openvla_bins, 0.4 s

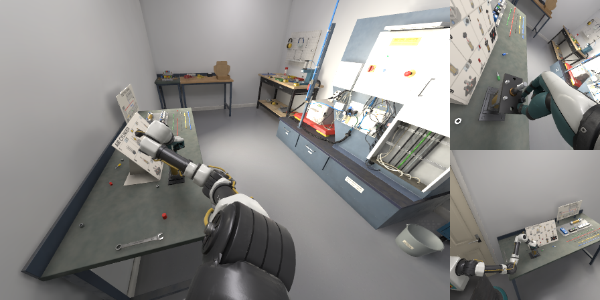R -261 21 781, -1 80 60, 10 -60 80, 7, tips 15 31 124, 16 61 126, 7 44 69, -10 42 61, -21 41 56. Base. Head -74 35. Camera 1510, 1 -82 -58

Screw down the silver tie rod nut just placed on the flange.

128 128 128 128 128 128 1 122 135 128 135 121 128 128 128 128 128 128 128 128 128 128 128 128 128 128 128
